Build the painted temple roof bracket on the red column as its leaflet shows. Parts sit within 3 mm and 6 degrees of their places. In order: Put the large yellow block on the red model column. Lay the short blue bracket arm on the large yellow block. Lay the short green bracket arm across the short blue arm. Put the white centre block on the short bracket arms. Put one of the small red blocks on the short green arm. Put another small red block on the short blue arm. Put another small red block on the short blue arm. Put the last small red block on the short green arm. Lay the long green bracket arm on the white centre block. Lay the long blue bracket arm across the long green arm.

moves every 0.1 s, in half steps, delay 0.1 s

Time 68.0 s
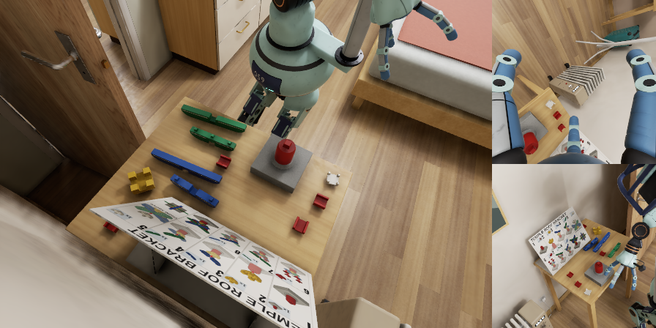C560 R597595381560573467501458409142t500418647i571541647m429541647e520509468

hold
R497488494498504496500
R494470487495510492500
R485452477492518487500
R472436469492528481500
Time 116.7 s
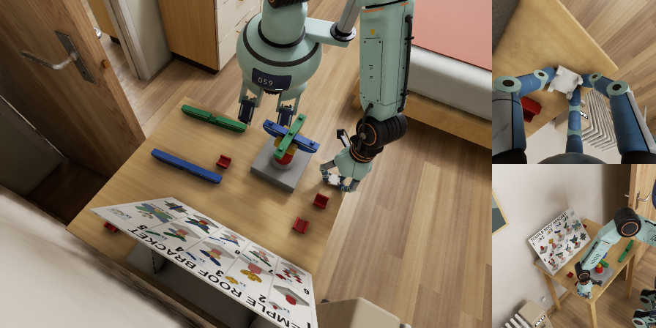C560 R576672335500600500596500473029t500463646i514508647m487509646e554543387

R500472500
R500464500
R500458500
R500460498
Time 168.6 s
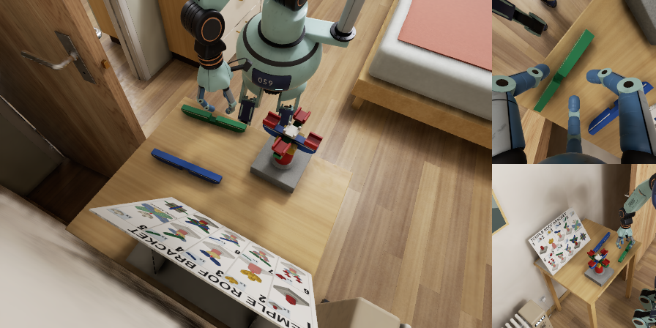C560 R488651385513599496470500405052t500455646i524514646m475515646e516516423

R496534502500510502500
hold
hold
R500500502
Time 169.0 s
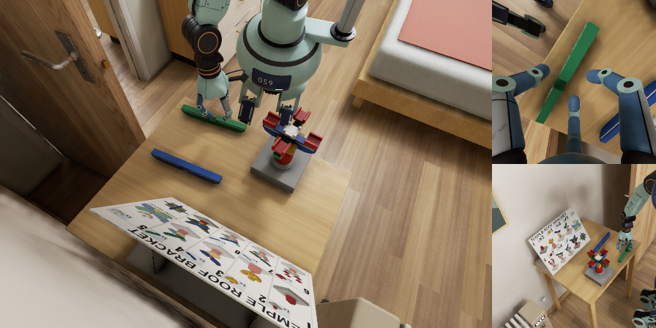C560 R487658385512599495464500407052t500455646i524514646m475515646e510520418

Rt500509500i492496500m508495500
hold
hold
Rt500503500
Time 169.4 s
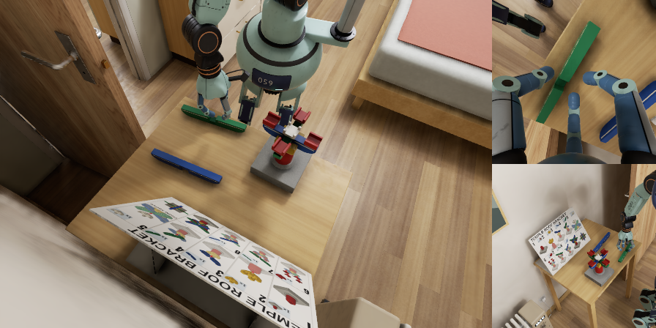C560 R487658386512599495464500407038t500462647i518511647m481511646e510520418

Ri499499500
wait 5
R499516494500500498500
R499530492
R497534494
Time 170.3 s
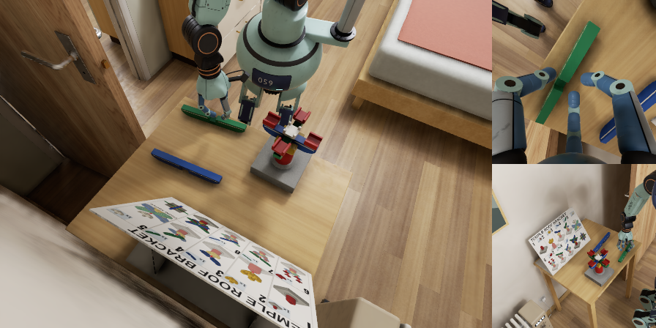C560 R487659385513599495464500407034t500464647i517510647m483510646e509521417

R500532498
R500528500
R500524502
R500518502
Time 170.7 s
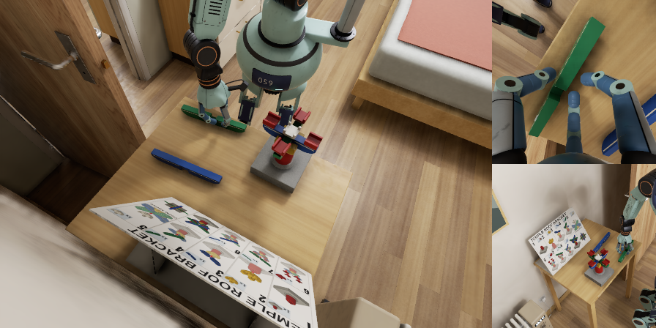C560 R487666385513599495464500407034t500464647i517510647m483510646e505525412

R500512502
hold
R500502500
hold
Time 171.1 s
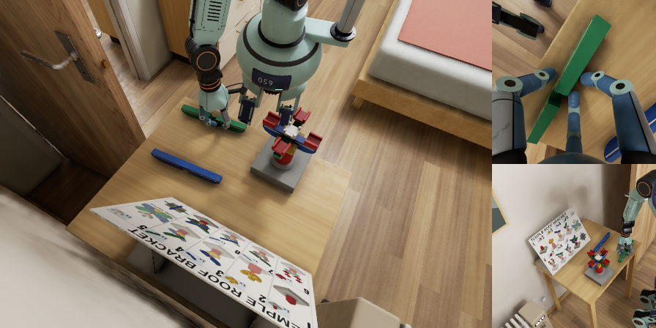C560 R487669385513599495464500407034t500464647i517510647m483510646e504527411

hold
Rt500510500i497498500m504498500
Rt500514500
Rt500513500m503498500
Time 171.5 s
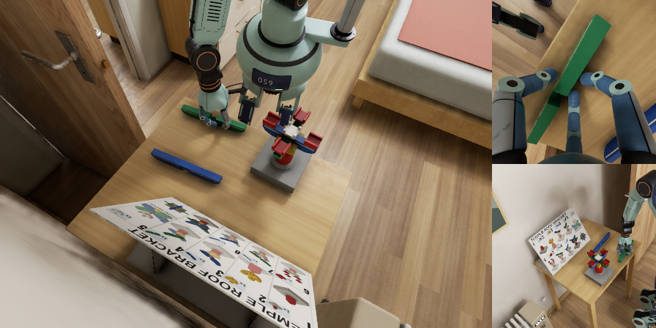C560 R487669385513599495464500407028t500470647i516509647m485509646e504527411

Rt500509500
Rt500509499i498498500
Rt500511497i497497499m501498500
Rt500513496i496495499m502497500
Rt500513494i496492498m502495500
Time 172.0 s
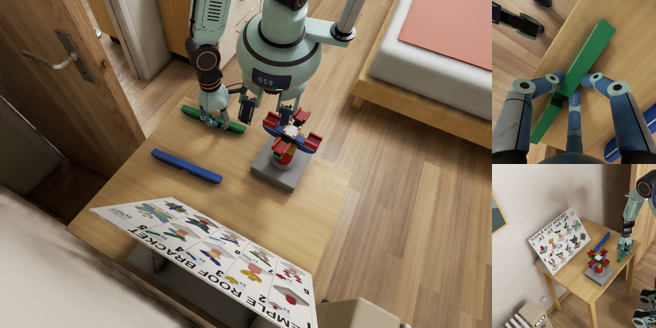C560 R487669385513599495464500407022t500478648i514510647m486510647e504527411

Rt500513493i495490497m503492499
Rt500512492i495487495m503490497
hold
hold
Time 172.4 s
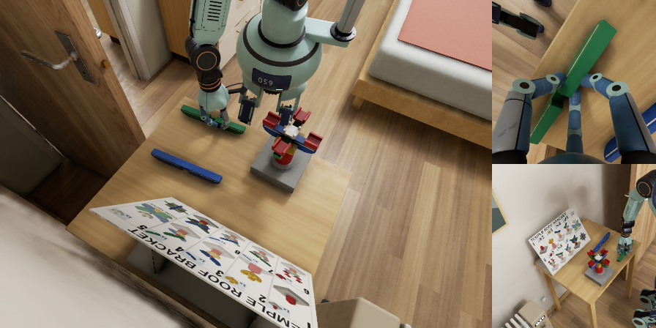C560 R487669385513599495464500407020t500479647i513510648m487509648e504527411

R500494502
R500484502
R500472500
R500464500
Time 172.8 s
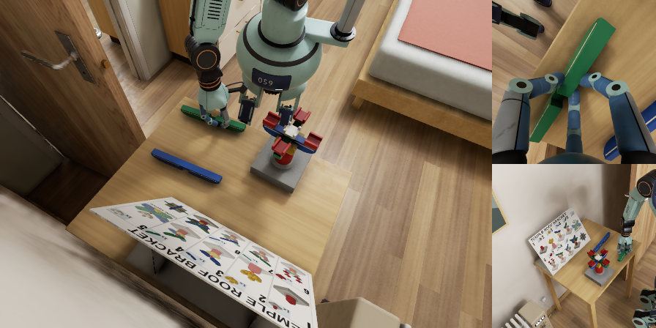C560 R487667385513599495464500407020t500477646i514508647m487508647e505526412

R500458500
R500458500
R500474500
hold
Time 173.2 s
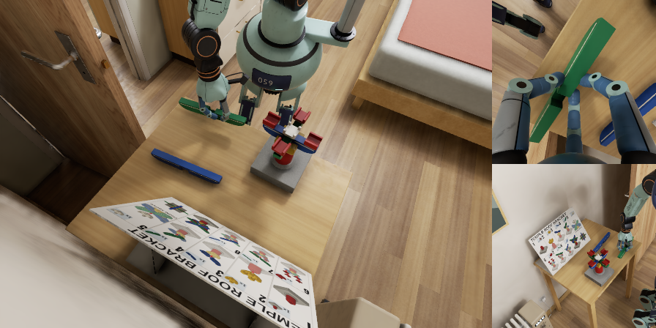C560 R487659385513599495464500407020t500477646i514508647m487508647e509521417

hold
hold
R505482509
R510460517
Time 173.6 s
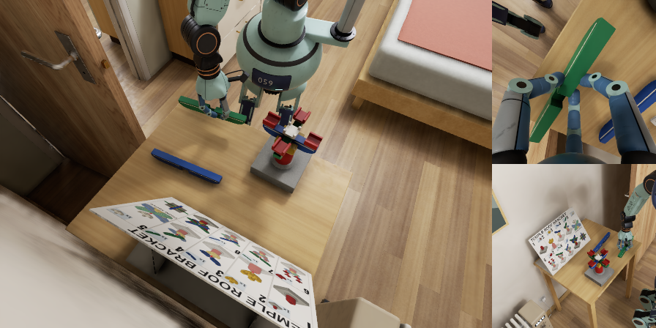C560 R487658385513599495464500407020t500477646i514508647m487508647e510520418

R519438524500502500500
R531422525500504500500
R548410513500504500500
R564404495500506502500
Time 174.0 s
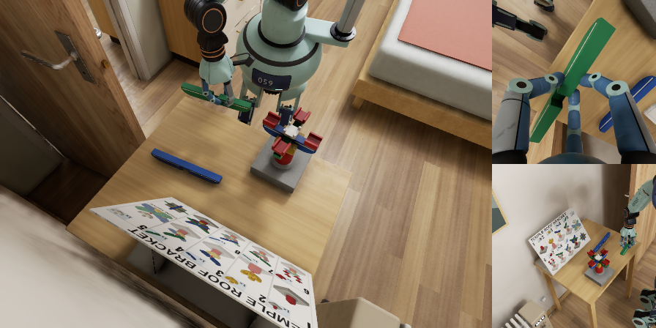C560 R491645390513599494462499407020t500477646i513508647m487508647e520513429

R574408476500508502500
R580416461500508500500
R584426444500508500500
R585436432500508500500
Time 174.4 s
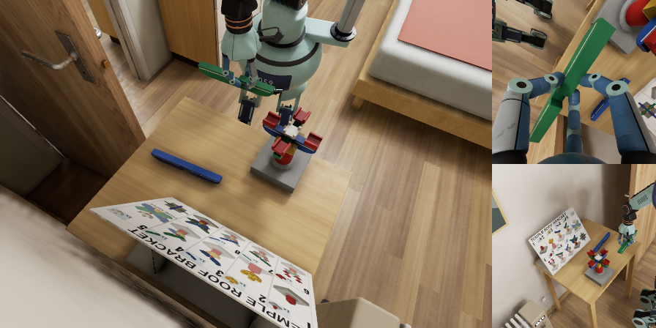C560 R507625385511599493458498409020t500477646i514508647m487508647e534507447

R584448424500508500500
R583456416498506500500
R580470408498506498500
R576486403498506498500
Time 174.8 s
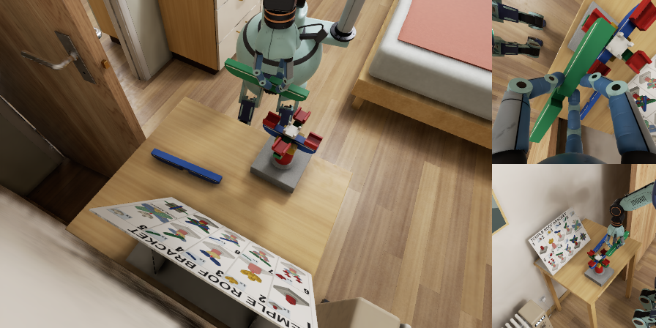C560 R525613369508599492452497412020t500477646i514508647m487508647e534507448

R563508402498506500500
R546526410498504500500
R525538437498504498500
R508542463
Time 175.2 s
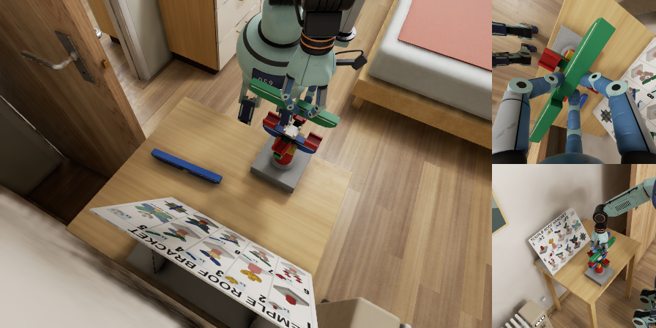C560 R538613349507599492449497414020t500477646i514508647m487508647e533511431

R502528484
R501508494
hold
R500500500
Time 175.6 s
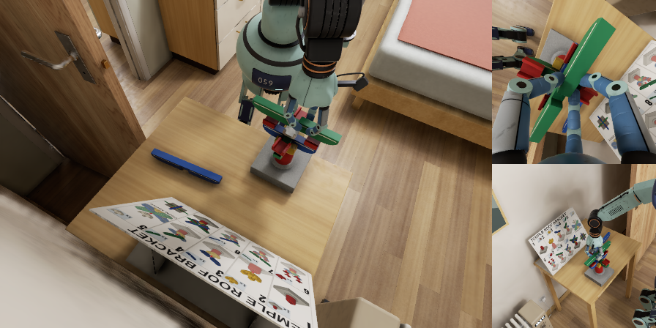C560 R539619344508599491448496415020t500477646i513508647m487508647e533513425

R500502500
R498508498
R498516498500502502500
R498516498
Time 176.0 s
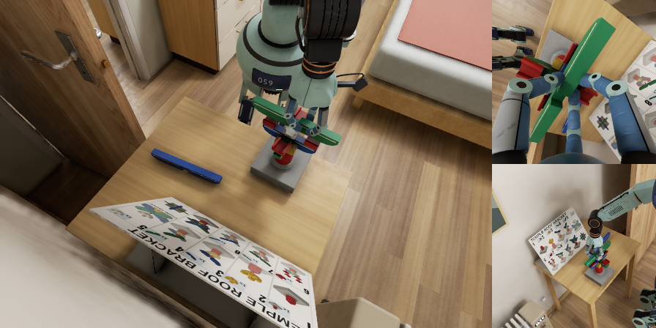C560 R539620344508599491448496415020t500477646i513508647m487508647e533513424

R500512500
R500508502
R500508502
R500510500500498500500
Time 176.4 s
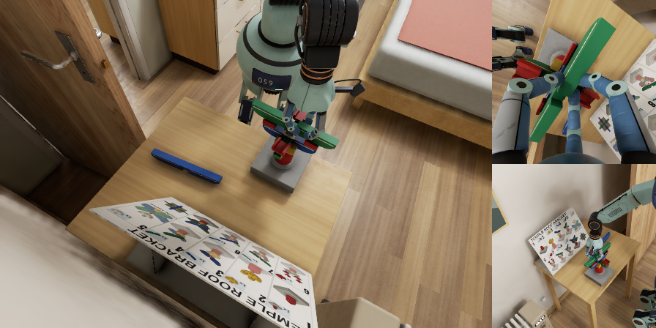C560 R539623344507599491447496415020t500477646i513508647m487508647e533514423

R500514500500496500500
R500508500500494500500
R502502502500492500500
hold
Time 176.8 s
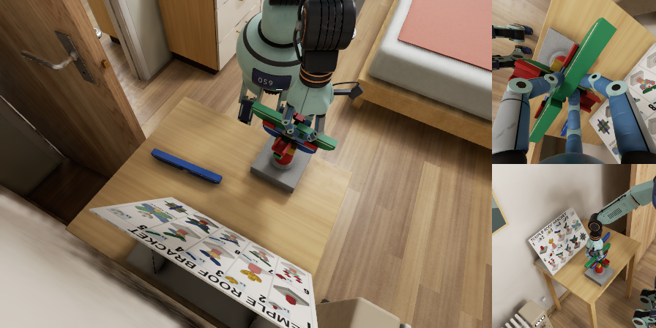C560 R539625344508599491450496414020t500477646i513508647m487508647e533514422

hold
Rt500490500i508505500m491505500
Rt500486499i507504499m493504499
R500502500t500487499i507504499m493504499
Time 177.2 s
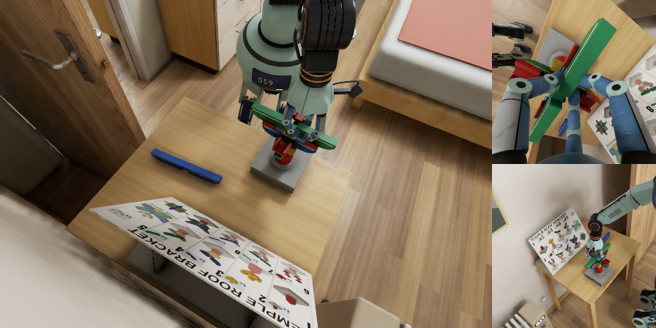C560 R539625344508599491451496413022t500476646i514508646m486508647e533514422

Rt500492500i508504499m491505500
R500500500t500500501i510505500m491505500
Rt500503501i508504501
Rt500503501i504502501m497502500
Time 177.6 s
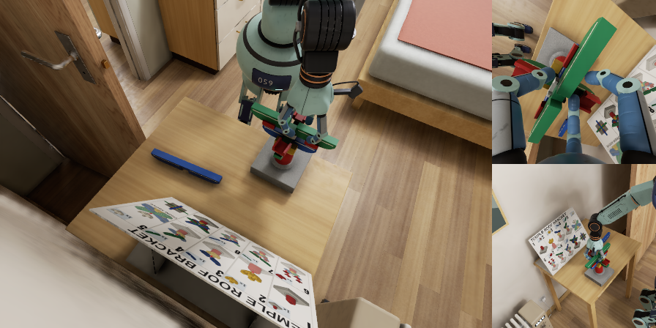C560 R539625344508599491452496413046t500463645i524514645m475514646e533514422

hold
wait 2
R500498500
R500492500
R498474500
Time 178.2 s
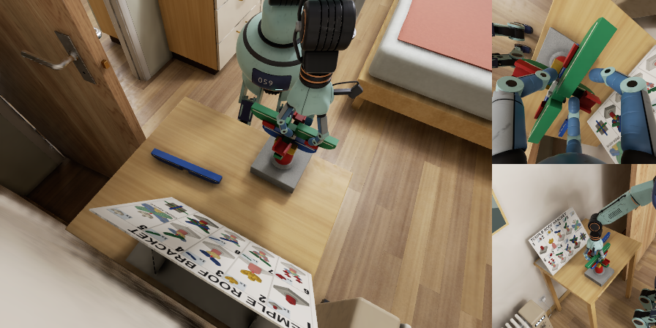C560 R539625344508599491452496413049t500466646i528516646m472516646e533514422

R492456499502500502500
R461452496
R427462492505498506500
R396490490507496507500
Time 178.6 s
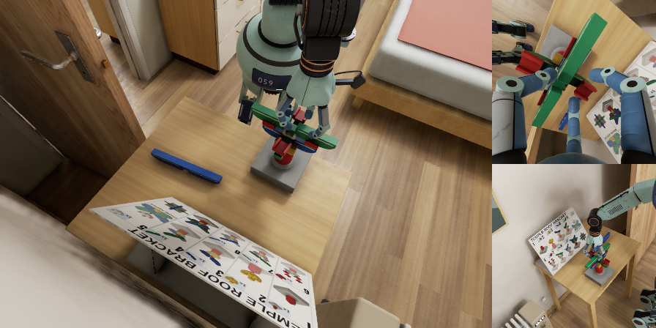C560 R536617344507599492452496413049t500466646i528516646m472516646e533513425

R382518489507496509500
R376538488507498511500
R380550489508496513500
R386560491508496515500
